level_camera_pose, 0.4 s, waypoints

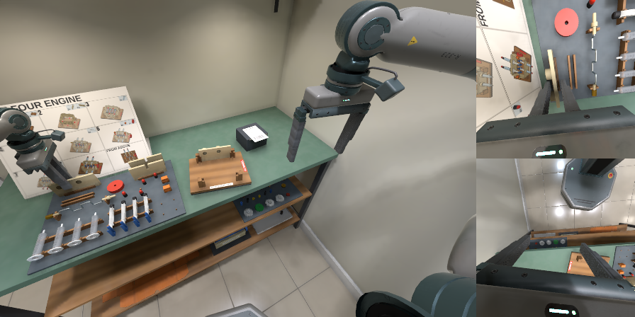R 202 305 350, 0 100 0, -97 0 -23, 128. L -625 516 418, 0 100 0, 43 0 -90, 26. Base. Head -13 43. Camera 578, 0 68 73, 100 0 0
R550576338500600500403500477128 L344629355500600500543500410026 B500500500 E500500

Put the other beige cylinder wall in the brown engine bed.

R551576338500600500403500477128 L344629355500600500543500410000
